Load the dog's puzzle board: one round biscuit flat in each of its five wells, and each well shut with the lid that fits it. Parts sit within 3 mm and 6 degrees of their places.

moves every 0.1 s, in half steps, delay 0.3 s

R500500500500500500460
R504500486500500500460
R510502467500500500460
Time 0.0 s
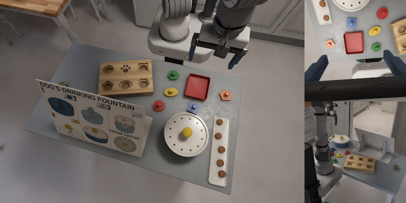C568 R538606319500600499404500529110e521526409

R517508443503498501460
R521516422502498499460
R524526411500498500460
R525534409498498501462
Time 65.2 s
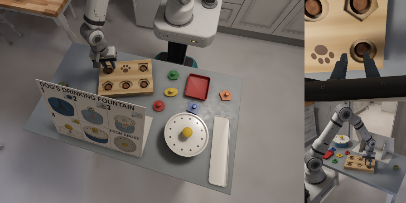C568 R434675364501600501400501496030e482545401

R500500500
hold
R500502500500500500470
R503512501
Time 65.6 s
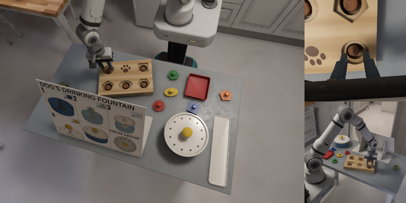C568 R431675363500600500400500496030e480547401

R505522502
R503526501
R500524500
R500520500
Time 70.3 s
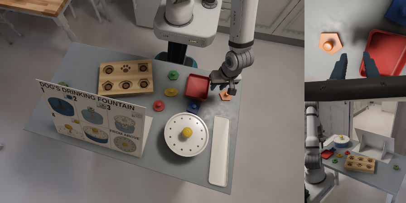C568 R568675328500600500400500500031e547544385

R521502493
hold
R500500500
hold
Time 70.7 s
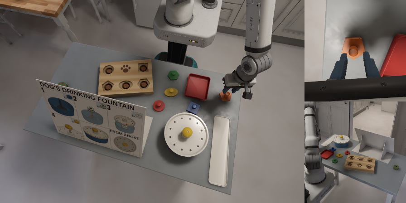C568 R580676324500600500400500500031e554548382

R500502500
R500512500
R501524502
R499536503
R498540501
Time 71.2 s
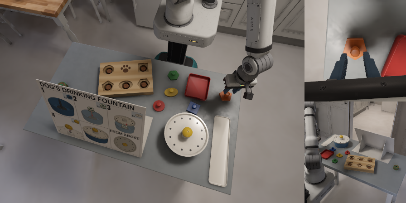C568 R581676324500600500400500500031e554548382

R500534500
R502522499
hold
hold
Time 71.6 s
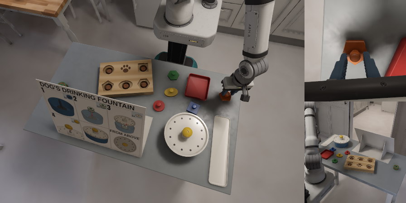C568 R580683325500600500400500500031e556552378

R500500500500500500483
hold
hold
hold
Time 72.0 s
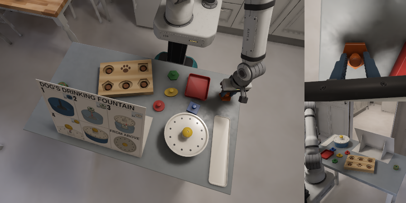C568 R581686324500600500400500500031e557553376

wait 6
R498496501
R498472501
R497446499
R480436502
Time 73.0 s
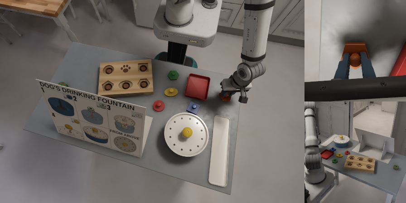C568 R581686324500600500400500500020e557553377

R459442504
R429454507500498500500
R406466511501496502500
R394476510
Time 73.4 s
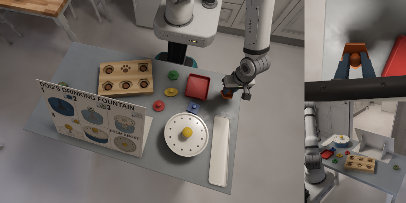C568 R579677325500600500400500500020e554548382

R391482509500498500500
R389488510500498500500
R389492513501496502500
R390494512501496502500
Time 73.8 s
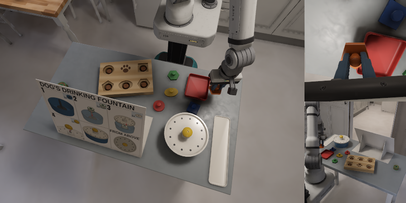C568 R560669326500600500400500498020e543541387

R389496510
R388498511501498502500
R389500510501496502500
R389502510
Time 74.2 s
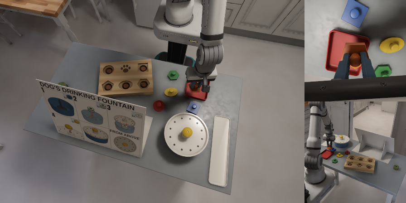C568 R537667329501600500400501496020e532538391

R389504510498498501500
R388504511498496501500
R388504511
R388506509501498502500
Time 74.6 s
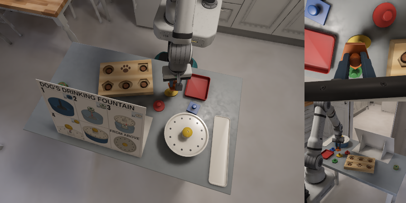C568 R513666331501600500400501494020e521538392

R388506509501498502500
R388508509501496502500
R389508510
R388508509501498502500
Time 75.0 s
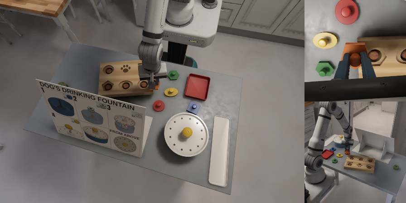C568 R489667334501600500400501492020e510539392

R388510509500498500500
R388512509498496501500
R391512509
R401510511501498502500
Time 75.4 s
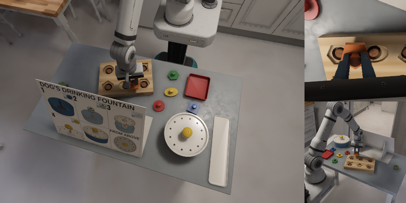C568 R465669336500600500400500490020e499543391

R415510508501498502500
R438510504
R459508504
R480502502
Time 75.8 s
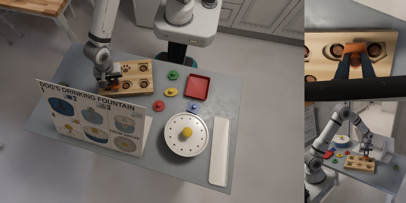C568 R444671338501600500401501488020e486549390

R494500501500498500500
hold
hold
R502506499500502500500
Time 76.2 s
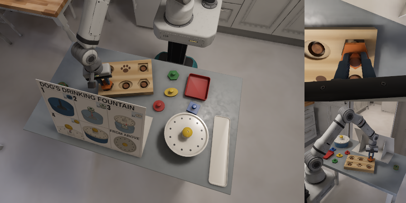C568 R432673340500600500401500488020e481553390

R504514498
R502520499
R500522500
R500520500
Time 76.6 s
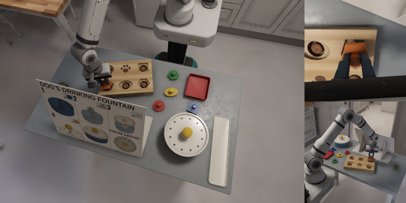C568 R432674339500600500401500487020e480553389

R500514500
R500506500
hold
hold
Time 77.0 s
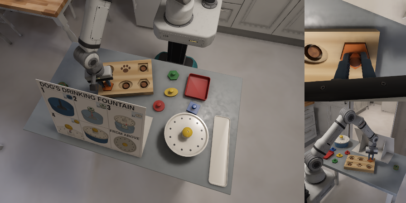C568 R432678339500600500401500487020e479555388

R500502500500500500510
R500502500500500500506
hold
hold
hold
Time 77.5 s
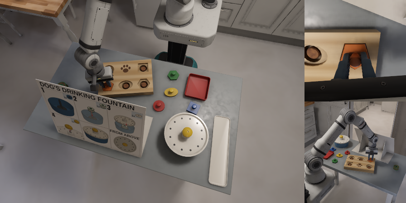C568 R432679339500600500401500487020e479555387

hold
R500486500
R500462500
R512448500
R535454497
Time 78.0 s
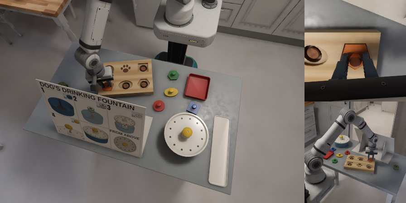C568 R432679339500600500401500487026e479555387

R561468494
R585482492500502500500
R596490493
R600494491
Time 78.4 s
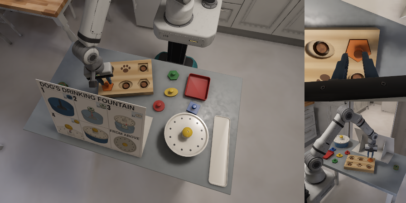C568 R435670339500600500401500487026e484550391

R600500491
R600502491
R600504491
R600506491
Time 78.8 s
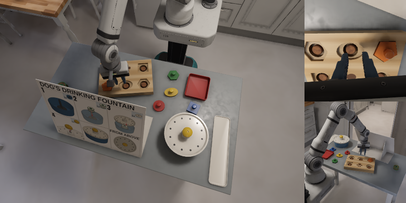C568 R455667337500600500401500488026e495544392

R600508491500502500500
R598510492
R597512490
R597516490
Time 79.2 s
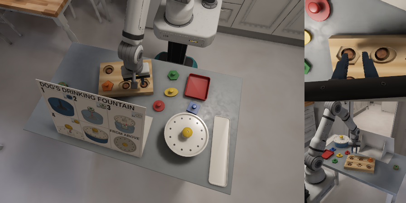C568 R476668335500600500401500488026e505541392

R591518491
R580518492
R562518493499502498500
R542518498
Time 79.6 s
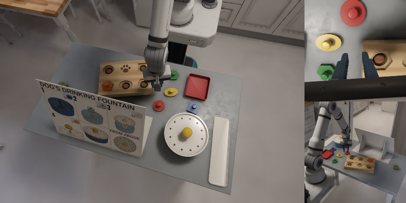C568 R498671333499600500401499489026e514540389

R524514498
hold
hold
hold
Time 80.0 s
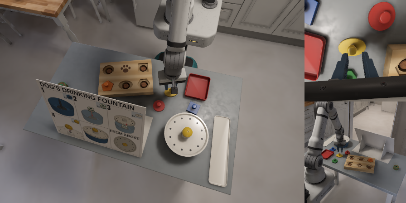C568 R512675331499600500400499490026e520541386

hold
R500512500500500500504
R500524500
R500536500
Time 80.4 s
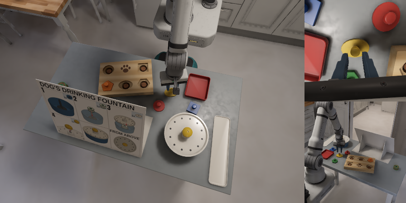C568 R513676331500600500400500490026e521542386

R500542500
R500534500
R500522500
hold
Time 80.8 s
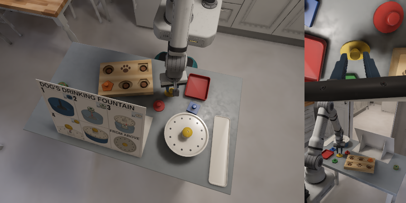C568 R513681331500600500400500490030e520544382

hold
R500500500
hold
R500500500500500500483
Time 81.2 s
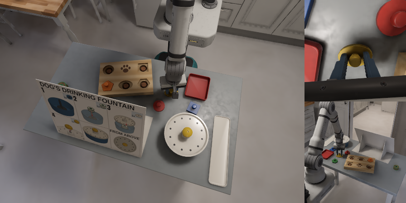C568 R513686331500600500400500490030e520547378

hold
hold
hold
hold
hold
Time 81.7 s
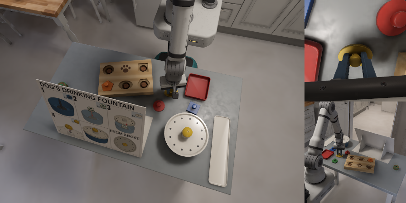C568 R513686331500600500400500490022e520547378

hold
R500500500500500500504
R500496500
R500472500
R496446502
R484436504
R464444506
R439458509
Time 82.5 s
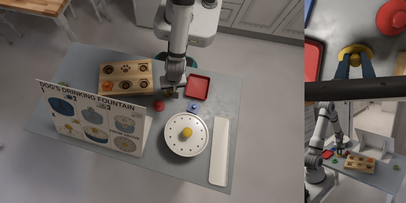C568 R513684331500600500400500490020e520545380

R415468512502502499500
R403480514
R401492515
R401500515
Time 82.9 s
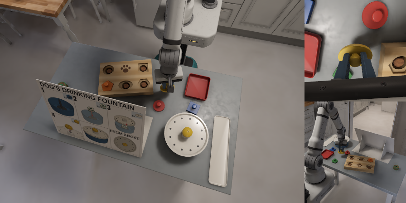C568 R505672332500600500400500490020e518540389

R401504515499502503500
R401508515
R403510514501502502500
R412512514
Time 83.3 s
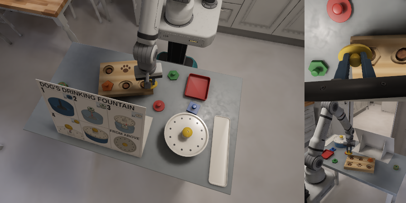C568 R484669335501600500400501491020e508540392

R424512512500502500500
R446510509
R464508506
R483504502
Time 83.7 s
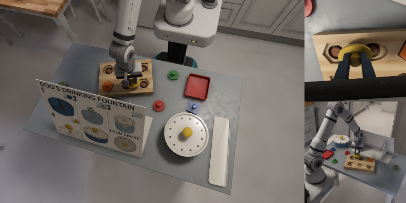C568 R464671339500600500400500492020e498543391

hold
hold
R500500500
hold
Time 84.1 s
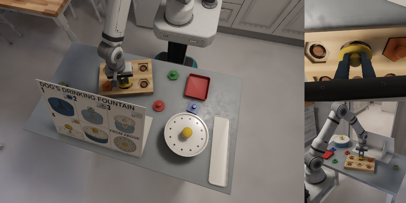C568 R455673340500600500400500493020e493546391

R500506500500502500500
R500514500500504500500
R500520500500504500500
R500522500
R501518502
